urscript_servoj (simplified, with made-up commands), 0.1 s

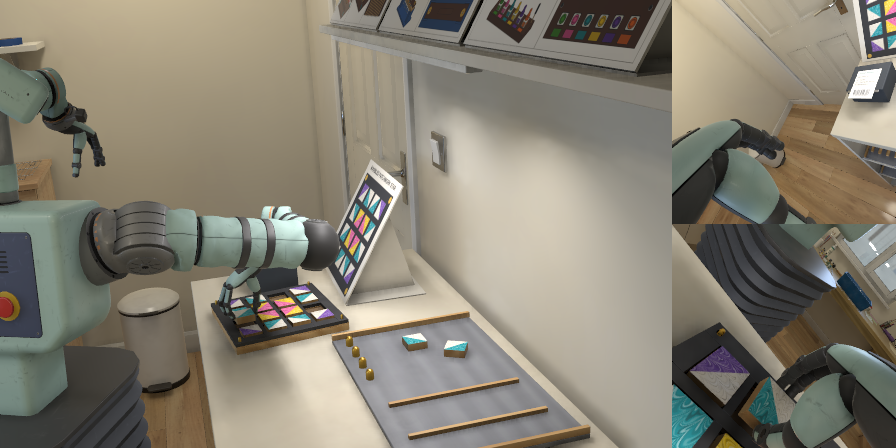R joints 53 65 -53 94 -97 100 59, 419 -246 50, 0 0 -100, -56 83 0, 35, tips 13 16 104, 18 63 105, 4 64 105. L joints 146 59 -97 118 126 -88 113, 402 54 379, -1 0 -100, -100 0 1, 81, tips 13 10 103, 18 -89 104, 3 -90 105. Torso joints 256. Base. Camera -1067 -867 717, 92 25 -29, 24 -97 -8
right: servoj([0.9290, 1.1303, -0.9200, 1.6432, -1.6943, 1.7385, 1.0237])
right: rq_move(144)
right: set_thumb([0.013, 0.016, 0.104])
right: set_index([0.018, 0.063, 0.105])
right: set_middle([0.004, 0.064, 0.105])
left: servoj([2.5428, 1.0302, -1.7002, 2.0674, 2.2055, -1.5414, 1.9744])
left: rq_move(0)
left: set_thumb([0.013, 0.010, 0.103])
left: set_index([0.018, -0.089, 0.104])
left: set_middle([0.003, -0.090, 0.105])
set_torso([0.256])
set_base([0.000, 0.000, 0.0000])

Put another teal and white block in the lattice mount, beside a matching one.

right: servoj([0.9200, 1.1193, -0.9275, 1.6304, -1.6997, 1.7251, 1.0162])
right: rq_move(191)
right: set_thumb([0.014, 0.029, 0.102])
right: set_index([0.018, 0.055, 0.103])
right: set_middle([0.004, 0.058, 0.104])
set_base([0.000, 0.000, 0.0001])
